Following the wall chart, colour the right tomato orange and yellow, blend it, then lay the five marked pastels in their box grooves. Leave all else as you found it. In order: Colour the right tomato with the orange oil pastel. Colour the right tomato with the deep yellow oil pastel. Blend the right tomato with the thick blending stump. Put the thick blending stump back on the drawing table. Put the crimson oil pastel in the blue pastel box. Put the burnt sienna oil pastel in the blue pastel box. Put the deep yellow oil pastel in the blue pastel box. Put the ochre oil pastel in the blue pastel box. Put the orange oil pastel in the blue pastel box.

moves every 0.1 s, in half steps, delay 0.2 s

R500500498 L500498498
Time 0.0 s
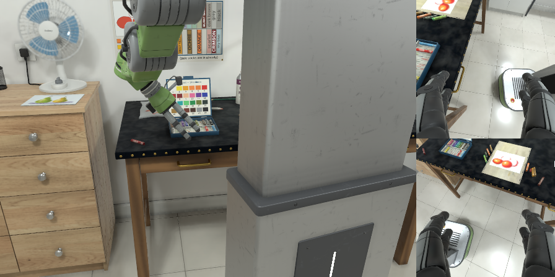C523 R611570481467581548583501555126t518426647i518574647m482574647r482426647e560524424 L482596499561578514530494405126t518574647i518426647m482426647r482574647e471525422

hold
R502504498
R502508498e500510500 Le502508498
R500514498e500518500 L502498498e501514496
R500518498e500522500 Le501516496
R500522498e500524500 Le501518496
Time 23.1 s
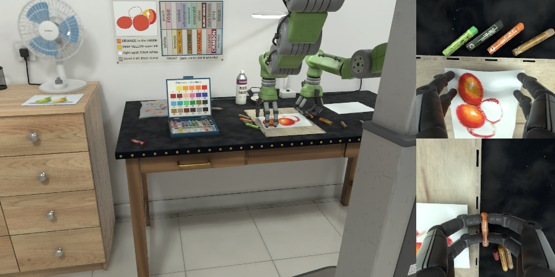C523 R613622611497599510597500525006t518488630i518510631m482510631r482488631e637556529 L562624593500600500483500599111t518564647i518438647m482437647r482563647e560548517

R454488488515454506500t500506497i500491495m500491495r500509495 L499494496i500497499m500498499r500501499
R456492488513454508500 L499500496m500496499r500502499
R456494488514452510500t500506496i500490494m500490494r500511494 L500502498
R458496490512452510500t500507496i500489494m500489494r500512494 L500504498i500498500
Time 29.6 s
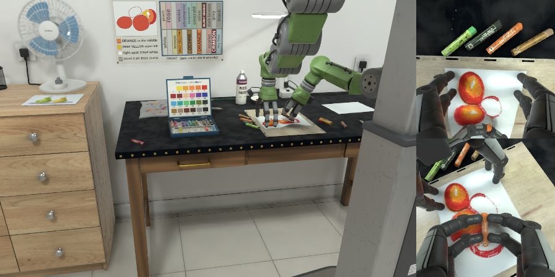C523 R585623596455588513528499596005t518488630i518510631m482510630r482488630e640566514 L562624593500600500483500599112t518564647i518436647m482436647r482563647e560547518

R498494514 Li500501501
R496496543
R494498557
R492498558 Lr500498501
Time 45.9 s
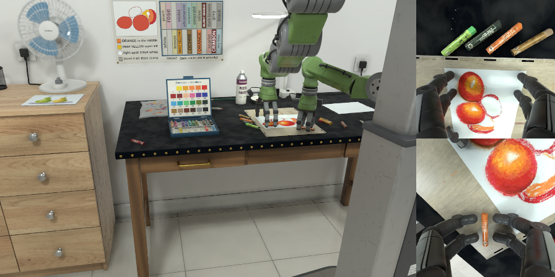C523 R599628571500600500544500590023t518480631i518519631m482519631r482480631e639566505 L562624594500600500483500599112t519564646i518436647m482436647r482564647e560546518

R522430513506480503500t500487502i500514502m500514502r500486502
R542446524513464506500t500486507i500517508m500516508r500484508
R555466531515454508500t500490507i500512508m500512508
R559484534516450510500 Li500501500
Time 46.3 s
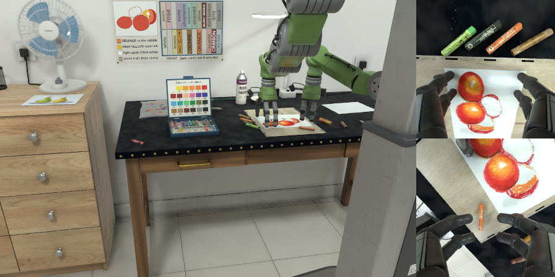C523 R604614574497600505531496595048t518468634i518532634m482532634r482468634e641565503 L562624594500600500483500599112t519564646i518436647m482436647r482564647e560546518

R559492534516448512500 Lm500500501
R559492534516448514500t500499501
R559492534514448514500
R557492534512450514500t500500499
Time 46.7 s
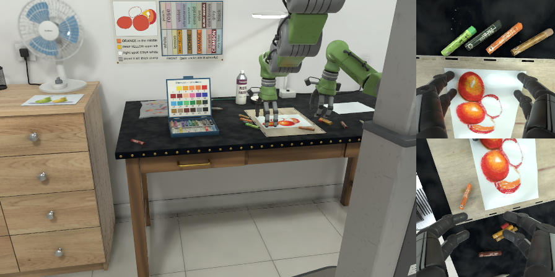C523 R617611582484598513494485599060t518462639i518538639m482539639r482462639e647568501 L562624594500600500483500599112t519564646i518436646m482436647r482564647e560546518

R555492535510452515500t500500499
R551494531508456515500t500499500
R531496518505472509500t500499501
Lr500501499
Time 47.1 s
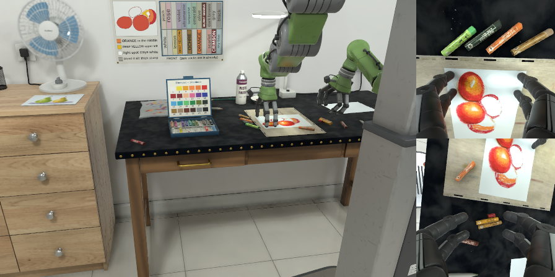C523 R628610589467594512462475589060t518462639i518538639m482539639r482462639e651568506 L562624594501600500483500599112t519564646i518436646m482436647r482564647e560546518

Lm500500499
hold
hold
hold
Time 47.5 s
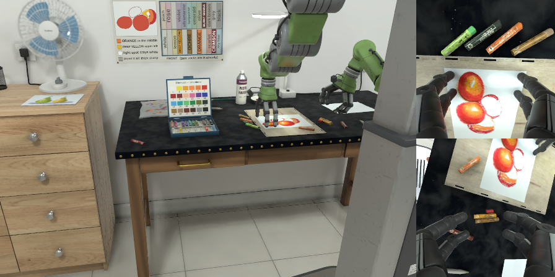C523 R630610590466593511458474587061t518461639i518538639m482539639r482462639e651568507 L562624594501600500483500599112t519564646i518436646m482436646r482564646e560546518

R483516496 Lt500499501i500500501m500500501r500501501
R471532494
R473538494
R481538495
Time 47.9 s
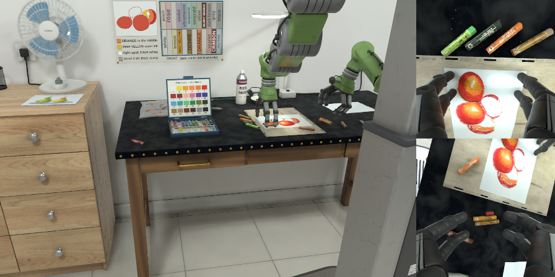C523 R627613589466593511459474587061t518461639i518538639m482539639r482462639e651569506 L562624594500600500483500599112t519564647i518436647m482436646r482564647e560546518

R491532495
R496524499 Lt499500500r500502500
R495512509
R490504518 Lm500499500
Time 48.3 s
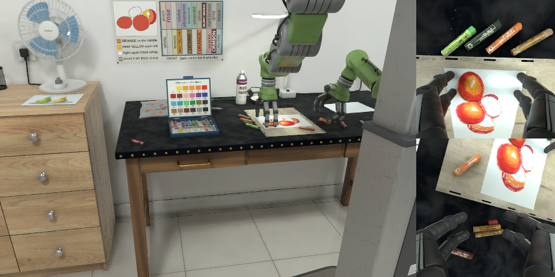C523 R624620589466593511459474587061t518461639i518538639m482539639r482462639e650570505 L562624594500600500483500599112t519564647i518436647m482436647r482564647e560546518

R489500520
R489500520 Lt501500500
R486498526 Lr500502499
R484498532
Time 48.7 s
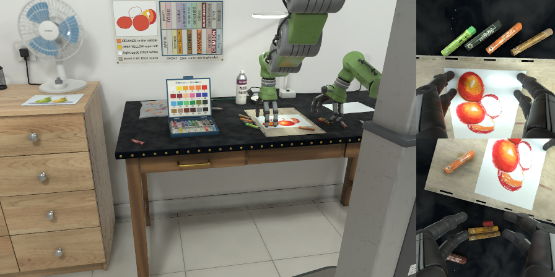C523 R622621593466593511459474587061t518461639i518538639m482539639r482462639e649569509 L562624594500600500483500599112t518564647i518436647m482436647r482564647e560546518

R483498535 Li500501500
R483498535
R483498535
R482498533
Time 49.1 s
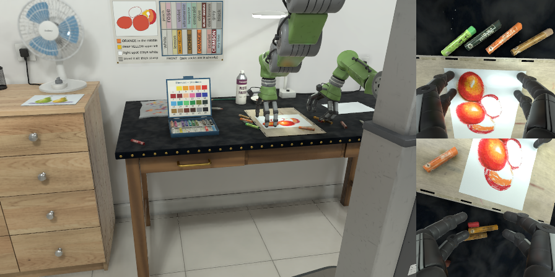C523 R619621601466593511459475587061t518461639i518538639m482539639r482462639e648567517 L562624594500600500483500599112t519564647i518436647m482436647r482564646e560546518

R487498522
R493500511 Lr500503500
R496500503 Lt500500499i500501500
hold
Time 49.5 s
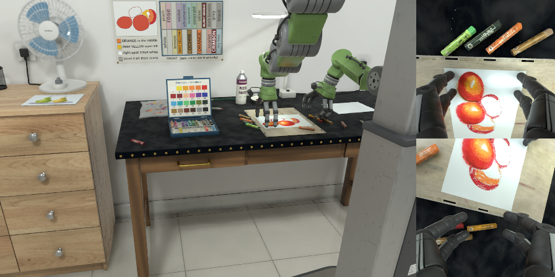C523 R616621606466593511459475587061t518461639i518538639m482539639r482462639e647565522 L562624594500600500483500599112t519564647i518436647m482436647r482564646e560546518

Lr500499500
hold
R500492498500502500500t500502497i500497496m500497496r500503496
R503462494500506500500t500507492i500492491m500492491r500508491 Lt500500501
R506436487498512500500t500512492i500489492m500488492r500512492 Lr500498501
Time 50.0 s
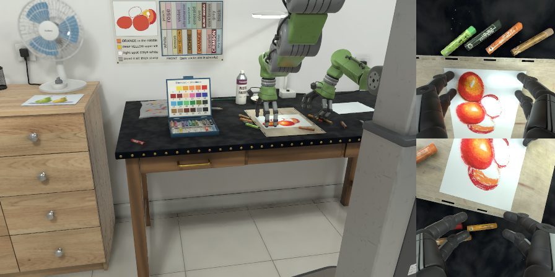C523 R616621606466593511459474587061t518461639i518538639m482538639r482462639e647565522 L562624594500600500483500599112t519564646i518436646m482436647r482566646e560546518

R506450487494530499500i500489495m500489495r500511495
R507480489490548499500i500490499m500490499r500510499
R507498491490556499500t500502499i500494499m500494499r500505499
R509502491490556499500t500502500i500495500m500494500r500505500e497510482 Lr500498500e501504496
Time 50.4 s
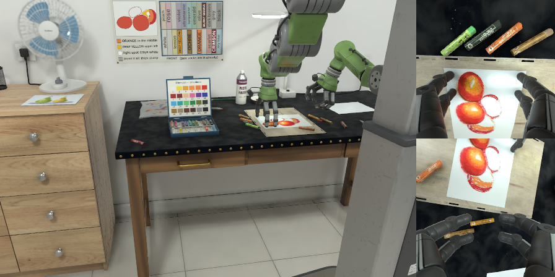C523 R617611604469594515474477594037t518473631i518526631m482526631r482474631e647564519 L562624594500600500483500599112t519564647i518436646m482436647r482565647e560546518

R509502491490556501500t500503500i500496500r500504500 Lr500497500
R507504491490556503500t500506500m500497500
R507502491492556503500t500503499i500498499m500498499r500501499 Li500502501
R507502491492558503500t500506498i500494497m500493497r500506497
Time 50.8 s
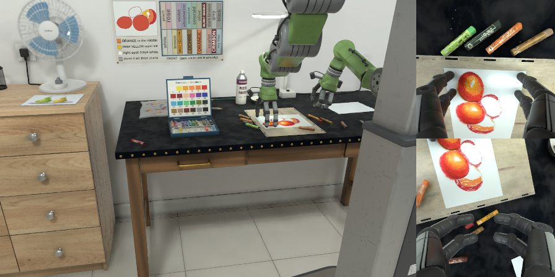C523 R620612603475595520516484597028t518476631i518520631m482520631r482480631e647565514 L562624594500600500483500599112t519564647i518436646m482436646r482564646e560546518

R507502491493558505500t500503500i500499500m500499500r500501500 Lt500501500
R509502491493558507500t500502500i500496499m500496499r500504499 Lm500500501
R509502491493556507500t500500501i500502501m500503501r500498501 Lm500500501
R507502491495556507500i500502501r500498501 Lm500501500r500499501
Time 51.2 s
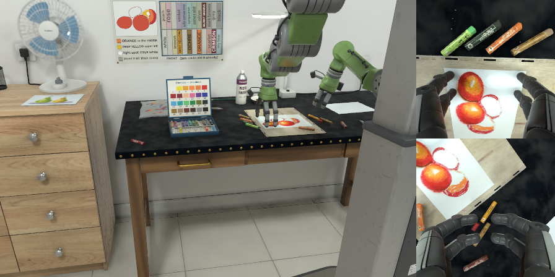C523 R622613601481595524557491582019t518481630i518517630m482516630r482483629e647566511 L562624594500600500483500599112t519564647i518436647m482436647r482564646e560546518

R507502491497558508500m500503501 Lm500500499
R507502491497554508500r500499501
R503500495499532504500 Lt499501499
hold
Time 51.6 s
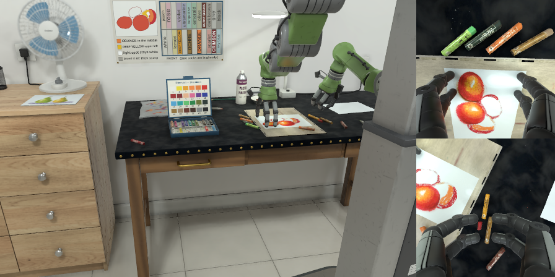C523 R624613599486595527586498551021t518481631i518518631m482518630r482482630e647566507 L562624594500600500483500599112t519564647i518436647m482436646r482564647e560546518

R500500500500502500500 Lm500500501
Lt500499501
Lt501499501
R496502501498498498500
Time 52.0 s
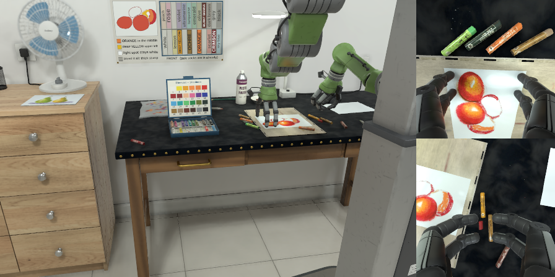C523 R624613599487595528591500542021t518481631i518518631m482518631r482482631e647566507 L562624594500600500483500599113t518565646i518436646m482436646r482564647e560546518

R486514518487498494500
R477526536476498489500
R472534542472500488500
R473536540474500486500
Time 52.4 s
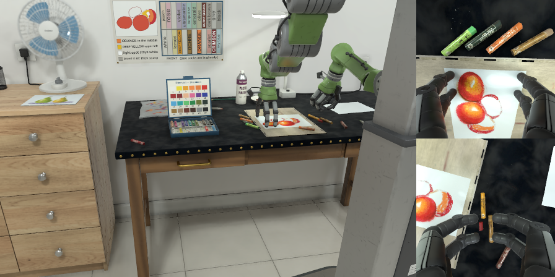C523 R622616602490597522590500543021t518481631i518518631m482518631r482482631e644562516 L562624593500600500483500599112t519564647i518436647m482437647r482564647e560545518

R481538525478498489500
R490538512487498494500
R496534503493500495500 Lt500500499
R498524498495500497500 Lm500501500
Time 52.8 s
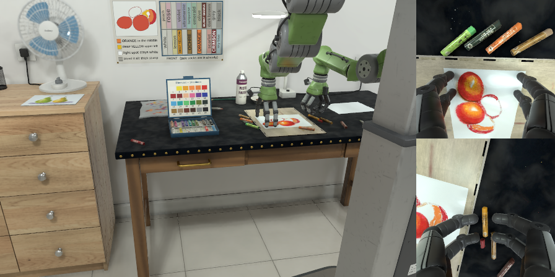C523 R618624608498600503590500544021t518481631i518518631m482518631r482482631e638555533 L562624594500600500483500599113t519564647i518435646m482435647r482563647e560546518

R500512498
R500504498
Lt500500501i500503501
hold
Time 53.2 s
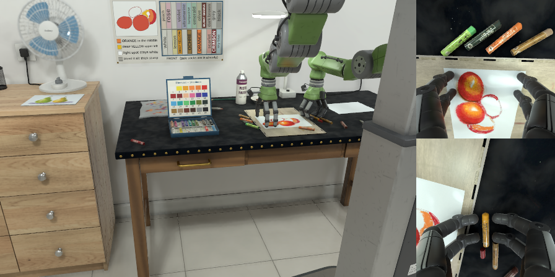C523 R618629609500600500590500544021t518481630i518518631m482518631r482482631e637554535 L562624594500600500483500599112t519564646i518436647m482436646r482564647e560546518

Rt500503501i500497500m500497500r500503500
Rt500505501i500495500m500495500r500505500
Ri500495500r500505500
Rt500503500i500495500m500495500r500505500 Lr500500499
Rt500503500i500495500m500495500r500505500
